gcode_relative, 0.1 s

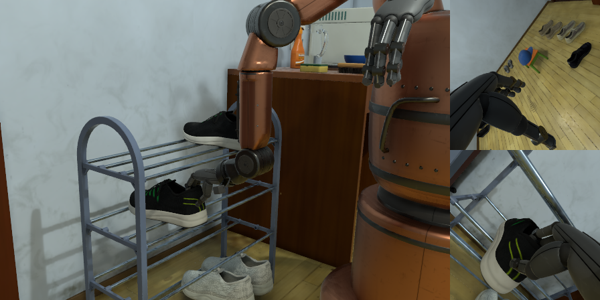R 294 -525 460, 0 -39 -92, -1 -92 39, 9, tips 13 28 104, 16 58 104, 4 42 104, -11 48 102. L 492 -24 806, 0 0 -100, -100 0 0, 81, tips 13 10 103, 18 -89 104, 3 -89 105, -11 -90 102. Camera 1040 142 832, -77 -59 -23, -61 79 2

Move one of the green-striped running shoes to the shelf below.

T1 G91 G1 X0.0 Y0.0 Z0.0 A0.0 B0.0 C0.0 S0.2
T1 M100 (thumb) 0.0 -7.0 2.0
T1 M100 (index) -0.1 3.0 0.0
T1 M100 (middle) 0.2 3.1 1.0
T1 M100 (ring) 0.0 1.9 -0.1
